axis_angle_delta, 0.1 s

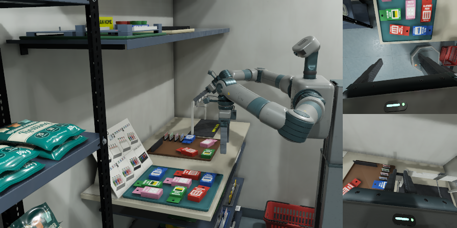R 711 -372 277, 76 -7 -64, -9 -100 0, 24. L 443 459 267, 0 0 -100, 0 -100 0, 128. Base. Camera 333 1854 788, 23 -94 -26, -97 -24 -2

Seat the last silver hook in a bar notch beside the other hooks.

right position: 0.6 -7.0 2.5; rotation: -0.44 0.46 0.77 0.4; gripper: 2.0
left position: 0.0 0.0 0.1
base: 0.0 0.0 0.0
